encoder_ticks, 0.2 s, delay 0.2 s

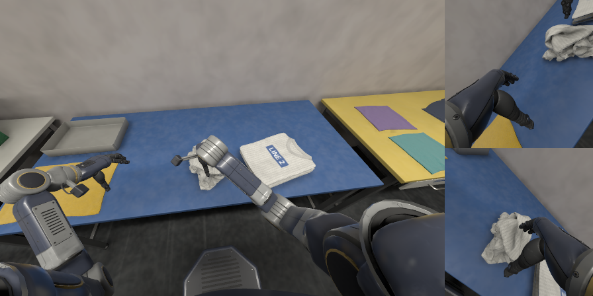R joints -3 32 -41 102 0 -95 35, 472 17 194, 0 0 -100, 99 17 0, 96, tips 15 -12 123, 21 106 124, 4 106 125, -13 107 122, -28 104 102. L joints 68 27 -33 102 53 -91 -42, 458 359 202, 16 -7 -98, -89 42 -18, 96, tips 15 12 123, 21 -106 124, 4 -106 125, -13 -107 122, -28 -104 102. Torso joints 660. Base. Head -8 50. Camera 109 -9 716, 63 -9 -77, -14 -99 0
2011,2411,1586,3204,2044,965,2447,96,15,-12,123,21,106,124,4,106,125,-13,107,122,-28,104,102,2827,2354,1669,3207,2656,1016,1570,96,15,12,123,21,-106,124,4,-106,125,-13,-107,122,-28,-104,102,660,0,0,2048,1957,2618

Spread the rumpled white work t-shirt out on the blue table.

2029,2347,1568,3187,2025,1047,2426,94,15,-9,124,21,102,125,4,103,125,-13,103,122,-28,102,104,2827,2354,1669,3207,2656,1016,1570,96,15,12,123,21,-106,124,4,-106,125,-13,-107,122,-28,-104,102,660,0,0,2048,1956,2617
